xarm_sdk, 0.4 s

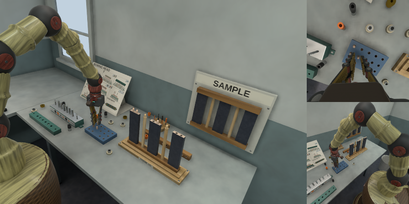R 587 30 77, -1 0 -100, 29 -96 0, 18. Base. Camera -218 -688 812, 80 35 -48, 44 -89 9
arm.set_servo_cartesian([586.8, 30.2, 76.6, 179.9, 0.4, 16.7])
arm.set_gripper_position(115)
base.move(0.0, 0.0, 0.0)

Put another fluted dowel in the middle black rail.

arm.set_servo_cartesian([586.7, 29.3, 72.4, 180.1, 0.0, 16.7])
base.move(0.0, 0.1, 0.0)
